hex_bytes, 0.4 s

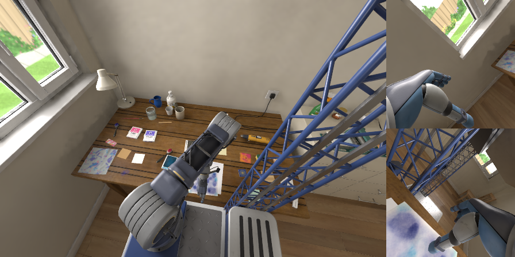R 59 923 265, -2 99 -12, -15 -12 -98, 55, tips 13 -7 104, 13 84 106, 5 37 63, -9 33 56. L -536 369 116, 0 100 0, 99 0 -17, 81, tips 13 10 103, 18 -89 104, 3 -89 105, -11 -90 102. Camera 965, 0 77 64, 100 0 0

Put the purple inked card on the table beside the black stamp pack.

8037E28658008008007297F48498027F47CD80380E80280680D800801800800800800800800000800800800800800800800800800800800800
